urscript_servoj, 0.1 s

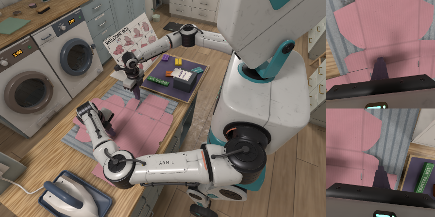R joints 87 14 -99 63 -89 80 -127, 565 -94 39, 0 -1 -100, -8 -100 1, 0. L joints 79 26 -89 60 94 -76 28, 583 156 16, -2 -20 -98, -7 -98 20, 0. Torso joints 374. Base. Camera 159 460 791, 25 -56 -79, -92 -38 -2
servoj([1.5146, 0.2497, -1.7296, 1.0961, -1.5496, 1.3999, -2.2166]) # right
rq_move(255) # right
servoj([1.3731, 0.4569, -1.5505, 1.0472, 1.6354, -1.3260, 0.4867]) # left
rq_move(255) # left
set_torso([0.374])
set_base([0.000, 0.000, 0.0000])

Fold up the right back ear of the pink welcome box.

servoj([1.5393, 0.2184, -1.7110, 1.0771, -1.5294, 1.4251, -2.2114]) # right
servoj([1.3649, 0.4551, -1.5515, 1.0405, 1.6347, -1.3171, 0.4790]) # left
